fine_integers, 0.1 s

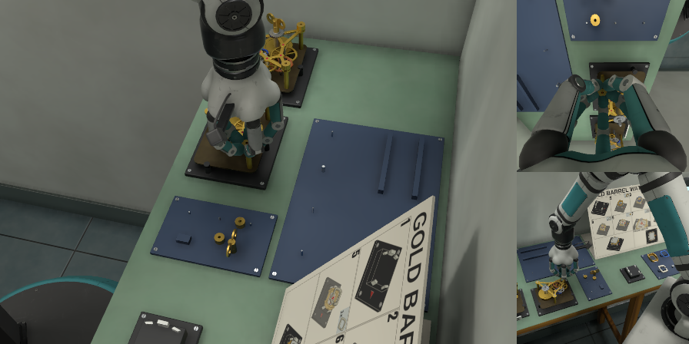R 533 -55 77, 0 0 -100, -6 100 0, 11, tips 0 -14 146, 12 -4 145, 8 11 145, -7 11 146, -14 -4 146. Base. Camera 421 -609 711, 14 61 -78, 95 -30 -6
53300,-5452,7700,990,-31398,-5,1070,0,-1352,14568,1245,-432,14465,767,1056,14471,-730,1132,14589,-1363,-419,14583,0,0,0

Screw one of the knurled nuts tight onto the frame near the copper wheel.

53284,-5471,7721,-6097,-30808,8,0,0,-895,14296,779,-254,14185,422,650,14182,-339,416,14190,-579,-225,14165,-23,-3,0
